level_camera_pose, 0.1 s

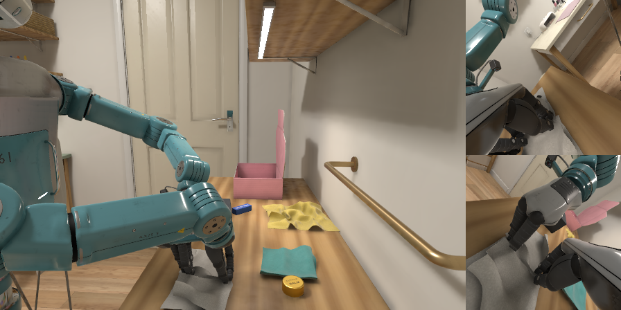R -18 362 537, 15 99 2, 12 -4 99, 0, tips 14 38 125, 21 51 126, 5 45 124. L -102 362 561, 14 99 -6, 13 4 99, 0, tips 14 -37 125, 21 -49 125, 5 -50 127. Base. Camera 378, 0 19 98, 100 0 0
R495591384515599502512496599000t500500500i500500500m500500500 L475590390514599494513504599000t500500500i500500500m500500500 B500500500

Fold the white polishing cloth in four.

Rt502511497i499493497m500499499 L475591391514599495513504599000t501485495i499509497m500506497
